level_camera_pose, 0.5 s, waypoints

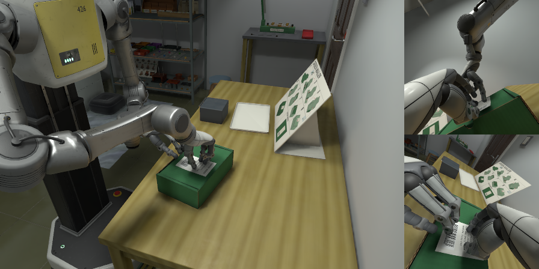R -14 553 704, 0 100 0, 72 0 69, 23, tips 15 31 134, 25 69 135, 7 70 134, -11 44 69. L -85 538 740, 66 61 -44, -56 79 25, 22, tips 15 -31 134, 25 -70 136, 7 -70 135, -11 -44 71. Base. Camera 1403, 0 54 84, 100 0 0
R497638426500600500572500569023t500500500i500500500m500500500r500500500 L479634435566561456444579525022t500500500i500500500m500500500r500500500 B500500500

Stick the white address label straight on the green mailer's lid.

R490637430500600500572500569039t499492501i501510501m501508502r500500501 L469633441566561456445579526024t499501500i500499500m500499500r500500499
